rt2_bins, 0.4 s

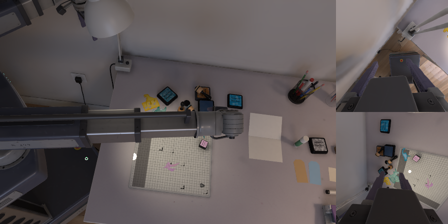R 637 -445 980, 27 40 -87, -57 -66 -48, 40. L 509 169 950, 0 0 -100, 0 -100 0, 80. Camera 214 -630 1850, 32 30 -90, 78 -63 7

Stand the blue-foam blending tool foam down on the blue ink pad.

0 145 156 147 172 137 91 128 128 128 128 128 128 128 0
